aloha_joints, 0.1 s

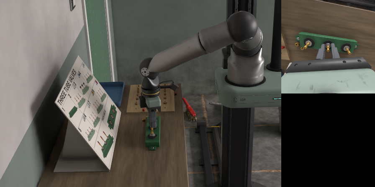R joints 6 62 -69 118 72 60 142, 276 -376 45, 0 0 -100, 97 24 0, 19. Torso joints 521. Base. Camera 1824 -294 893, -90 -7 -42, -5 100 -6
[0.110, 1.080, -1.206, 2.067, 1.257, 1.045, 2.470, 0.18, 0.521, 0.000, 0.000, 0.000]

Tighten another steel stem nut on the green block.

[0.110, 1.080, -1.207, 2.067, 1.257, 1.045, 2.471, 0.25, 0.521, 0.000, 0.000, 0.000]
